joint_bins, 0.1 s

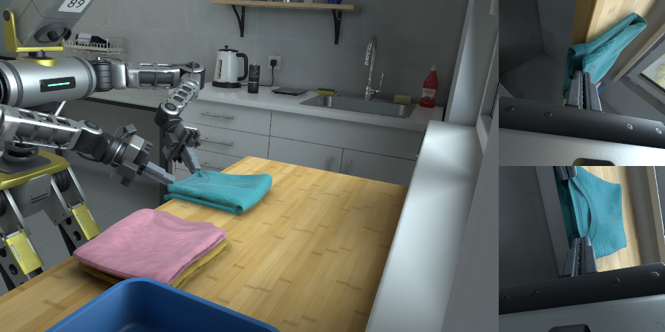R joints 96 45 -113 122 -163 42 13, 510 -62 28, 74 46 -48, 55 0 84, 2. L joints 93 44 -109 120 -161 43 9, 513 51 28, 74 -47 -49, 55 -1 84, 2. Torso joints 337. Base. Camera 1053 -855 386, -37 87 -31, 91 41 6

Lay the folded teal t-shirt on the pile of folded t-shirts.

127 129 128 130 126 129 128 35 127 129 128 130 127 129 128 35 128 128 128 128
